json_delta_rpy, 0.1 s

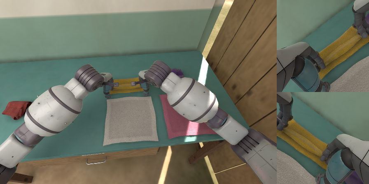R 674 -92 849, -2 0 -100, 100 9 -2, 41, tips 21 27 153, 30 89 155, 6 88 154. L 674 108 849, -3 0 -100, -99 11 3, 41, tips 21 -28 153, 30 -89 154, 6 -89 154. Base. Head -6 52. Camera 183 -7 1452, 62 -6 -78, -10 -99 0

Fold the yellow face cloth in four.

{"right": {"position": {"x": -4.6, "y": -0.1, "z": 3.1}}, "left": {"position": {"x": -4.5, "y": 0.1, "z": 2.4}}}
